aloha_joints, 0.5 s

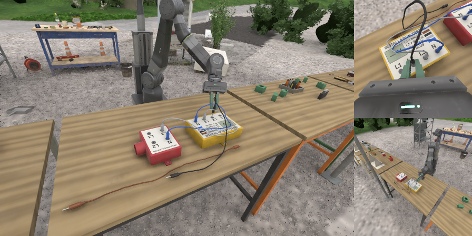R joints -35 25 101 -50 44 92, 568 145 112, 56 -25 -79, -40 -92 1, 11. Torso joints 369. Base. Camera 1113 -337 506, -74 38 -56, 42 91 6
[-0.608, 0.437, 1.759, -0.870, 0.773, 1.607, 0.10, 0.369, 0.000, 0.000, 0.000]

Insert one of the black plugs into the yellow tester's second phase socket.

[-0.607, 0.442, 1.764, -0.877, 0.763, 1.620, 0.00, 0.369, 0.000, 0.000, 0.001]
